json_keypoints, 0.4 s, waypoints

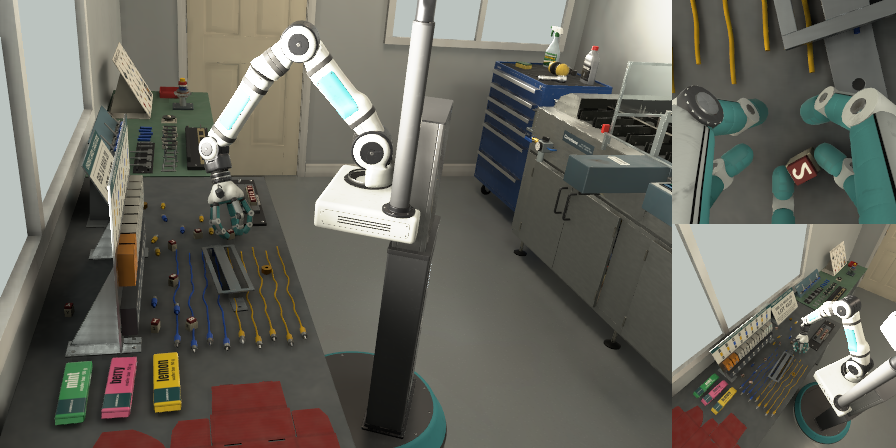R 420 154 33, -38 28 -88, 71 -53 -47, 49, tips 0 -33 146, 32 -10 146, 20 26 147, -19 25 146, -32 -10 146. Base. Camera -221 1751 883, 19 -89 -42, -97 -24 8
{"arm": {"points": [465.5, 120.2, 138.6, 395.7, 171.7, 48.8, 444.4, 135.5, 16.5], "thumb": [0.0, -32.6, 146.3], "index": [31.6, -10.4, 146.3], "middle": [19.6, 26.3, 146.7], "ring": [-19.2, 25.2, 146.3], "little": [-31.6, -10.4, 146.4]}, "base": [0.0, 0.0, 0.000]}

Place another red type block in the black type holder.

{"arm": {"points": [466.1, 119.7, 148.7, 397.6, 171.4, 58.4, 444.8, 135.7, 27.0], "thumb": [0.0, -31.8, 146.3], "index": [30.5, -10.1, 146.4], "middle": [18.5, 25.9, 146.5], "ring": [-18.4, 24.4, 145.8], "little": [-30.6, -10.1, 146.4]}, "base": [-0.1, 0.5, 0.000]}
